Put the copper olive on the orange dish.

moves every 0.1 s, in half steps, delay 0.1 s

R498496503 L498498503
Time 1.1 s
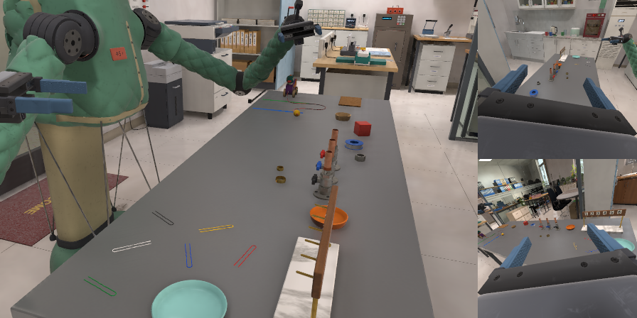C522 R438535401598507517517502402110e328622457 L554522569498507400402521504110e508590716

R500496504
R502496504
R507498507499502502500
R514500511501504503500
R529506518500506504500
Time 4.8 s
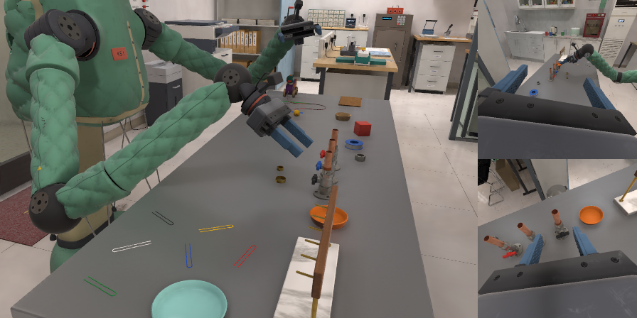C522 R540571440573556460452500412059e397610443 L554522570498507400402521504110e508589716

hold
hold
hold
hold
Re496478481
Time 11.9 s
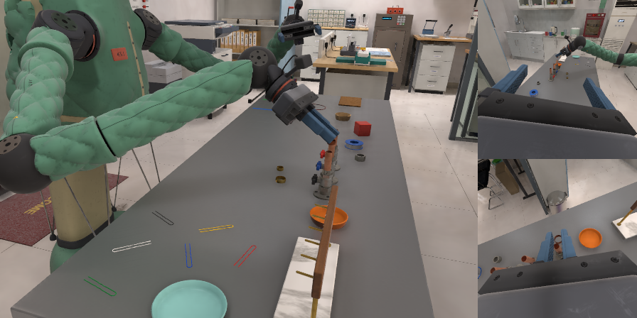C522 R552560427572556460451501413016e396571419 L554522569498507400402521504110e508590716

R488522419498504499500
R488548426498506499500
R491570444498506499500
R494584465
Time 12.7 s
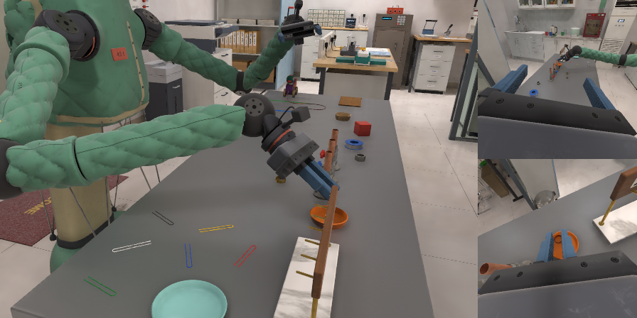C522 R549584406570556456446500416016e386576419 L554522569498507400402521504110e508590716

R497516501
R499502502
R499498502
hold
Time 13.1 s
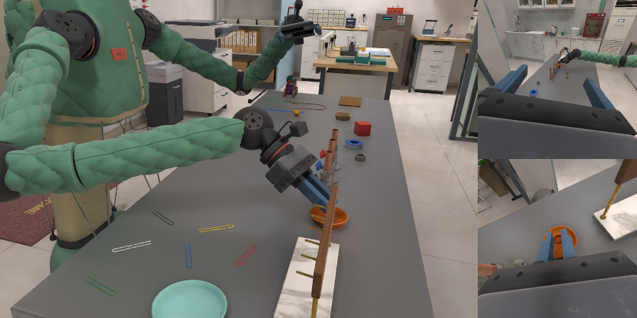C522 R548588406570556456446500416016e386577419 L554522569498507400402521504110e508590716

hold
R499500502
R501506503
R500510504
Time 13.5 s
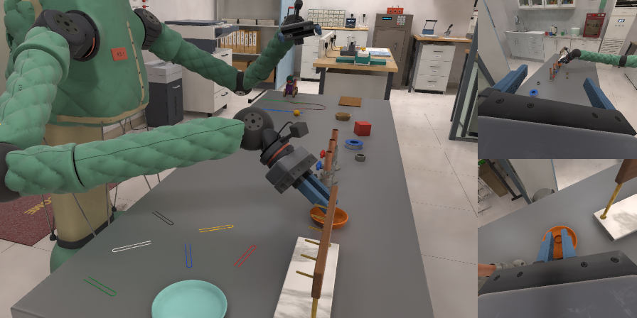C522 R549588406570556456446500416016e386577419 L554522569498507400402521504110e508590716

R498512503
R499508502
R499504502
R499500502
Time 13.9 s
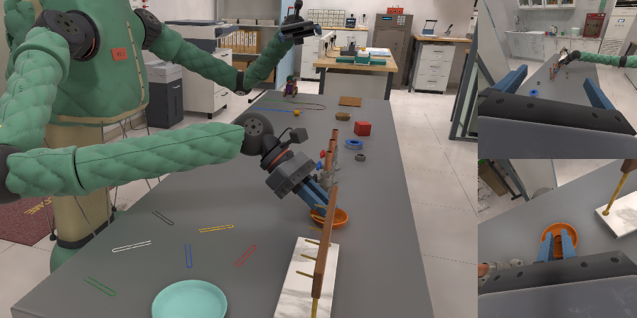C522 R549591406570556456446500416016e385578420 L554522569498507400402521504110e508590716

hold
hold
hold
hold
R499498502
hold
hold
R499498502500500500511
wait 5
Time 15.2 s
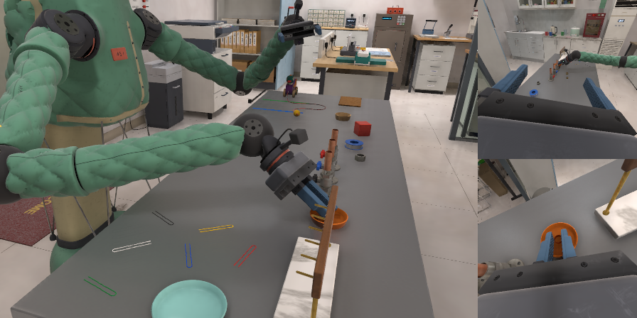C522 R549591406570556456446500416024e385578420 L554522569498507400402521504110e508590716

hold
hold
R498490503
R497486501
R496476502
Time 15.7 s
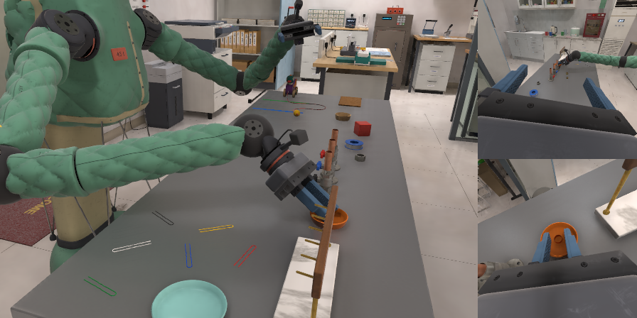C522 R549591406570556456446500416027e385578420 L554522569498507400402521504110e508590716

R495462504
R489446510500500500512
R479436515
R469428518498500499535
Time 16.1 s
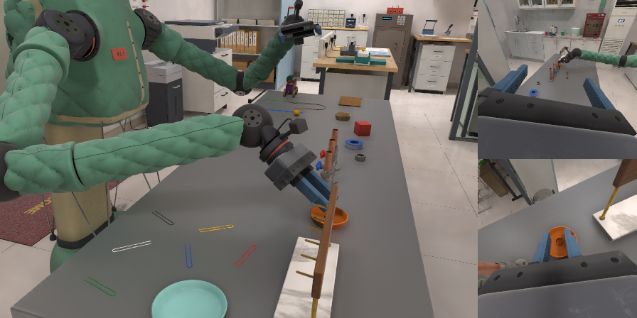C522 R547583407570556456446500416027e385575418 L554522569498507400402521504110e508590716

R464428522e489472488
R466440523500500500528
R471452519
R479464515500500500504
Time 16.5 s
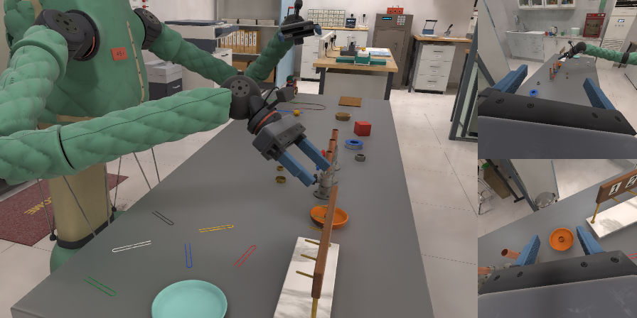C522 R540570411570556456446500416076e380569416 L554522569498507400402521504110e508590716

R485474509
R491482506
hold
hold
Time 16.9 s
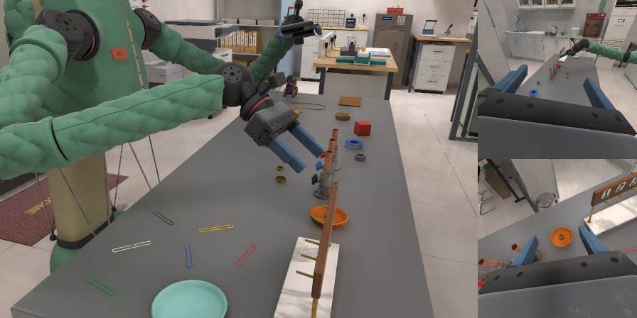C522 R538566412570556455446500416080e379567415 L554522569498507400402521504110e508590716

hold
hold
hold
hold
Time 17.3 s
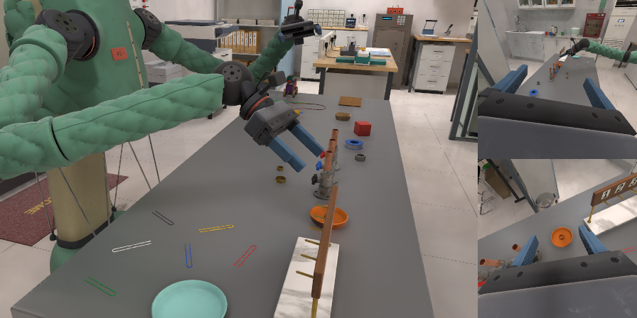C522 R538566412570556455446500416080e379568415 L554522569498507400402521504110e508589716

hold
hold
hold
hold
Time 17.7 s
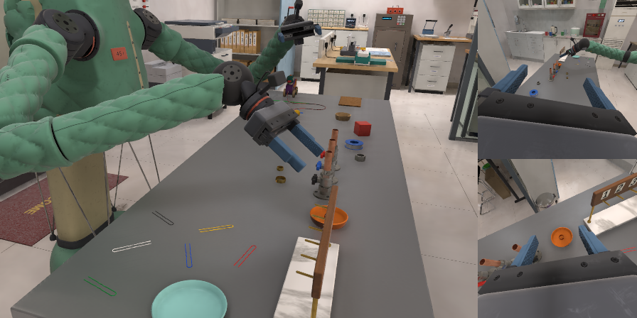C522 R538566412570556455446500416080e379568415 L554522569498507400402521504110e508590716

done
